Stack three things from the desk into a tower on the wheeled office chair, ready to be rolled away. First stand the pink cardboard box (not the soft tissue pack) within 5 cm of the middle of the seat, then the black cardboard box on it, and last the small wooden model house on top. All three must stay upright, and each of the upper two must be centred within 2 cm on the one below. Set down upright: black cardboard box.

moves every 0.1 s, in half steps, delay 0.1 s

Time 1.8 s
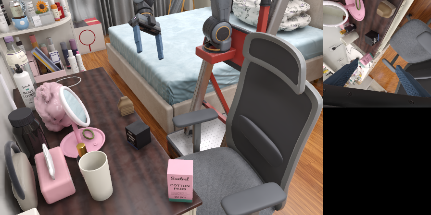C535 R488617509513565425564553556113e565514590

R525516414513458531500
R521516414511458531500
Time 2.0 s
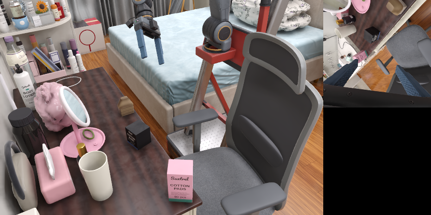C535 R491619500516570431548556568113e562514588

R520516416509458533500
R520516416509458533500
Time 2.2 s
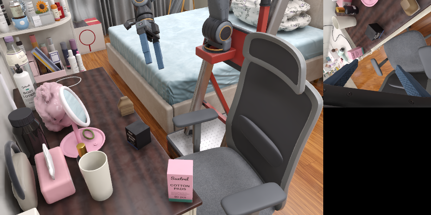C535 R493621491518575437530557576113e559515585

R520516416507458533500
R521516414505458533500
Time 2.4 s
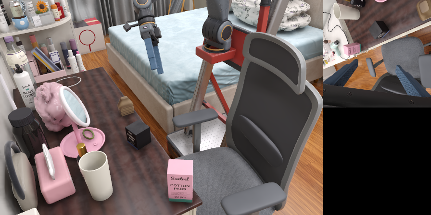C535 R496624479518580443505557582113e555516579

R518516415503460534500
R519516413503460534500
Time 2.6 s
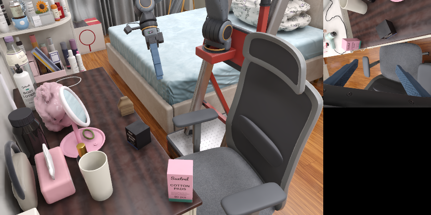C535 R498626470517583447485555582113e553517574

R519514411501460534500
R519516411499458534500
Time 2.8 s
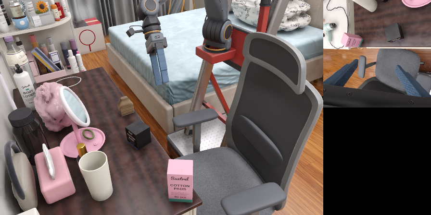C535 R500627461514586451466551579113e551518569

R519516409499458534500
R519518405499460534500
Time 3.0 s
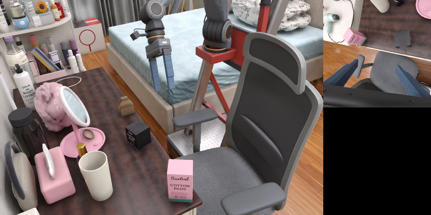C535 R502629452511587452448546572113e550520563

R520516403497460534500
R520516403495460534500
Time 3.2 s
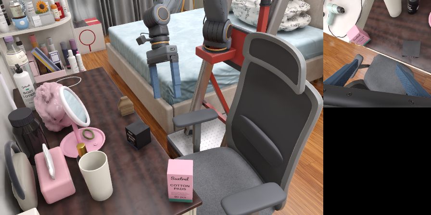C535 R504631441507588453432539563113e549523557

R520518399495460534500
R520522395495460534500
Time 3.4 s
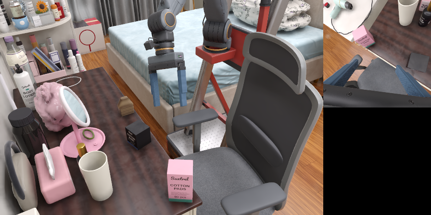C535 R506633431503588453419530550113e548526550

R518522397493462531500
R518522401491464531500
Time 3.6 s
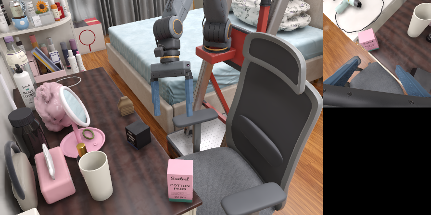C535 R508636419500587451410521537113e548529542

R517520409491470527500
R514522417494474522500
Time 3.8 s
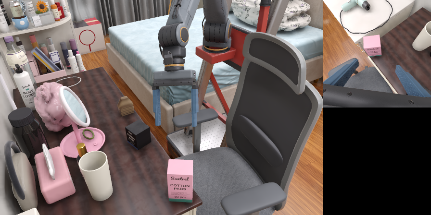C535 R510638412498586450405514528113e548531539

R511520431494480518500
R508522442492484515500
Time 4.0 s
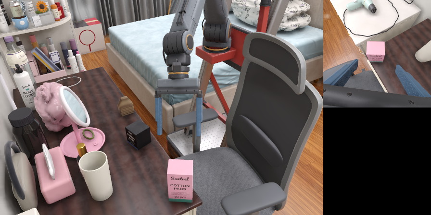C535 R511640403496585448402507519113e548535533

R506518454493488511500
R501520468495490508500
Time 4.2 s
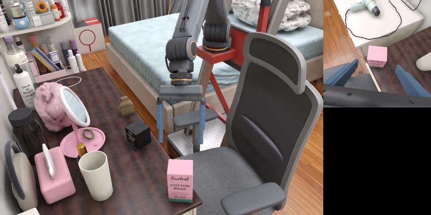C535 R512642398495584446401503513113e548538529

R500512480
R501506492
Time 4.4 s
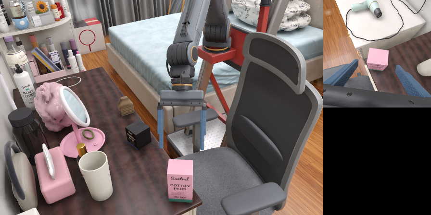C535 R512644395495583445400500510113e548541526

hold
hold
